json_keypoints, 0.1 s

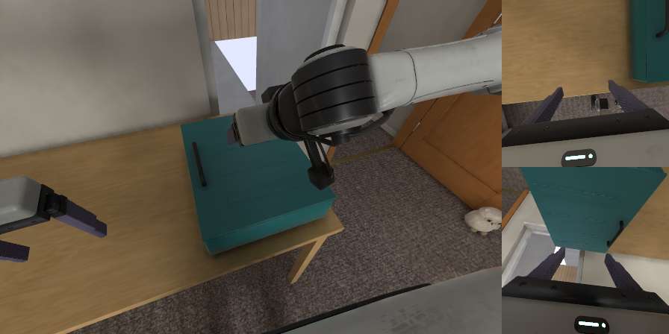R 471 -114 1059, 71 6 -71, -9 100 0, 99. L 363 269 979, 17 2 -99, 10 -99 0, 112. Base. Head -14 49. Camera 145 -20 1334, 64 -16 -75, -25 -97 0
{"right": {"points": [386.4, -121.9, 1144.0, 476.4, -173.6, 1059.4, 466.0, -55.3, 1059.3]}, "left": {"points": [342.9, 266.8, 1096.7, 370.4, 203.0, 978.6, 356.5, 334.8, 978.5]}, "base": [0.0, 0.0, 0.000], "head": [-0.250, 0.849]}

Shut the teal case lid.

{"right": {"points": [385.8, -133.2, 1148.5, 475.2, -185.7, 1063.8, 465.2, -67.4, 1063.1]}, "left": {"points": [343.2, 267.3, 1096.6, 370.7, 203.6, 978.3, 356.8, 335.3, 978.4]}, "base": [-0.1, 0.0, 0.000], "head": [-0.249, 0.849]}
